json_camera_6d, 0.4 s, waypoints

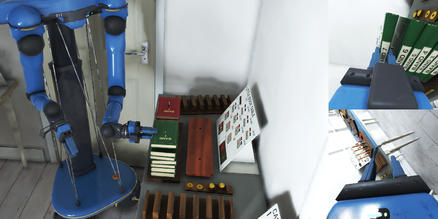R -399 191 1515, 48 85 -20, -37 40 84, 43. L -41 111 1603, 100 6 -6, -1 82 57, 22. Base. Camera 1209, 2 -82 -57
{"right": {"position": [-0.399, 0.191, 1.515], "rotation": [-0.796, 0.331, -0.506, -0.365, 0.404, 0.839], "gripper": 0.043}, "left": {"position": [-0.041, 0.111, 1.603], "rotation": [-0.078, 0.565, -0.821, -0.014, 0.823, 0.568], "gripper": 0.022}, "base": [0.000, 0.000, 0.000]}

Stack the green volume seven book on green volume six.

{"right": {"position": [-0.400, 0.190, 1.515], "rotation": [-0.796, 0.331, -0.506, -0.365, 0.404, 0.839], "gripper": 0.043}, "left": {"position": [-0.043, 0.112, 1.603], "rotation": [-0.079, 0.565, -0.822, -0.010, 0.824, 0.567], "gripper": 0.037}, "base": [0.000, 0.000, 0.000]}
